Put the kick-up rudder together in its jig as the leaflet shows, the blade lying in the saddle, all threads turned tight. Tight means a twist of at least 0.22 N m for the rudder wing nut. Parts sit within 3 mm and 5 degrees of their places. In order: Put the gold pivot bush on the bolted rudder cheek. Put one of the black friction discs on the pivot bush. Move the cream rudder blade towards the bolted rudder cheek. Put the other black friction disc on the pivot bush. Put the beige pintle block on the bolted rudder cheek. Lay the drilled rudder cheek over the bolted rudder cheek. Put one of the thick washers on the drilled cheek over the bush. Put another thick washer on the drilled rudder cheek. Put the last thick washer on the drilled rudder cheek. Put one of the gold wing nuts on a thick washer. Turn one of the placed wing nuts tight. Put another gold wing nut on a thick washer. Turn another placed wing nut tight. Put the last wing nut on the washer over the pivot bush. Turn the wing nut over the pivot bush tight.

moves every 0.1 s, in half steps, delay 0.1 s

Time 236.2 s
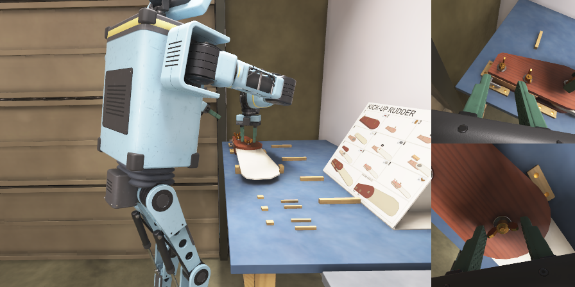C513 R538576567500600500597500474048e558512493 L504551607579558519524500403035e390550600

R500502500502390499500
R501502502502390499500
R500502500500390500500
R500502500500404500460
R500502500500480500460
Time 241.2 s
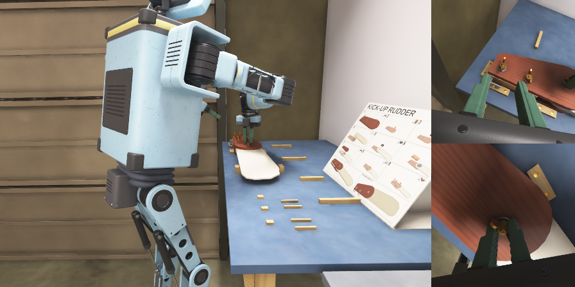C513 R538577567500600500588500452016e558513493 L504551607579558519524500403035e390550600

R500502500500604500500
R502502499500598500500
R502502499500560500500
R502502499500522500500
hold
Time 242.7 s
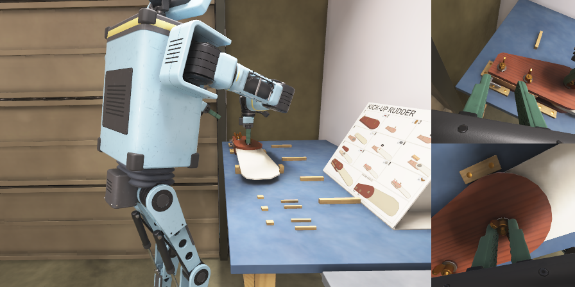C513 R538577567500600500485500401016e557518492 L504551607579558519524500403035e390550600

hold
R498498501
hold
hold
hold
R500468500e509478500
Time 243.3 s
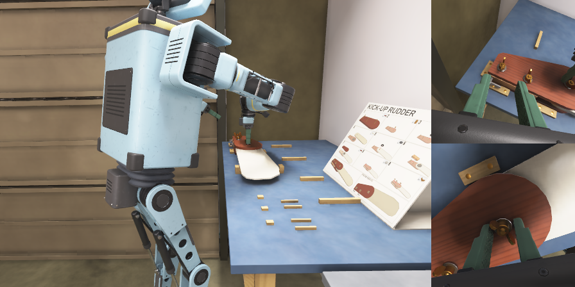C513 R538577567500600500484500401030e557518492 L504551607579558519524500403035e390550600

R502436495500500500530
R520432469
R538446441
R549456426
R548462424
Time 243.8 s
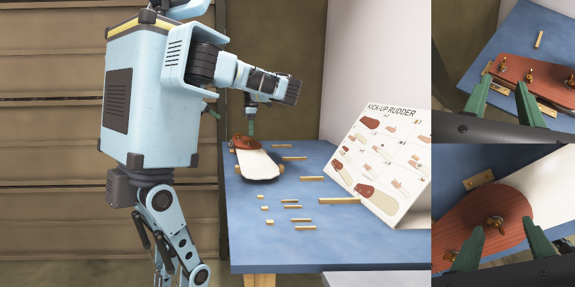C513 R542564560500600500484500401059e563511485 L504551608579558519523500403035e390550600

R539470438
R528478455
R514490476
hold
hold
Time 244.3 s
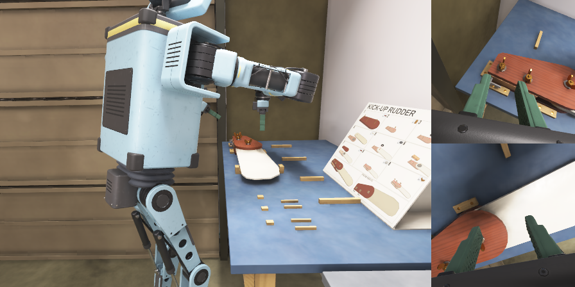C513 R551557546500600500484500401060e570508471 L504551607579558519523500403035e390550600

hold
hold
hold
hold
hold
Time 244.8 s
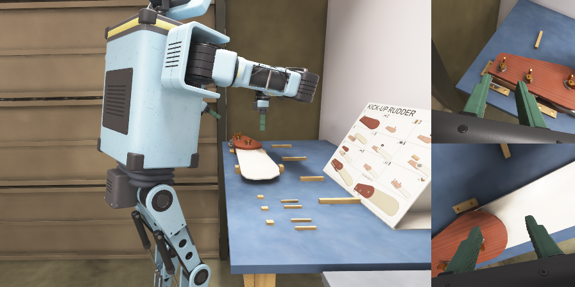C513 R551557546500600500484500401060e570508471 L504551607579558519524500403035e390550600

hold
hold
hold
hold
hold
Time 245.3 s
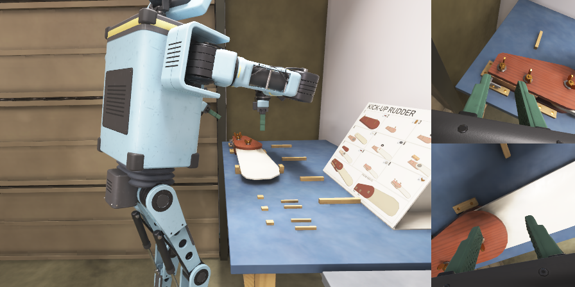C513 R551557546500600500484500401060e570508471 L504551607579558519524500403035e390550600

done
